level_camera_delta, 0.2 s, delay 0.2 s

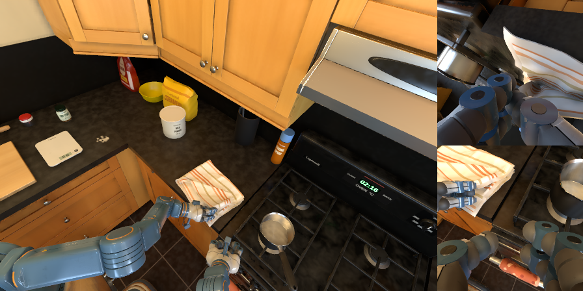R 91 798 233, 25 67 70, 94 0 -34, 24, tips 0 -24 115, 15 23 118, -15 22 117. L 36 902 409, 91 41 11, -33 53 78, 0, tips 0 1 114, 18 -3 117, -19 -4 118. Camera 1870, 6 74 67, 100 -8 0

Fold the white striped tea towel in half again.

R500500500500500500501t500499501i500500500m500501500 L500504492507505500500t500493495i497506497m503506497
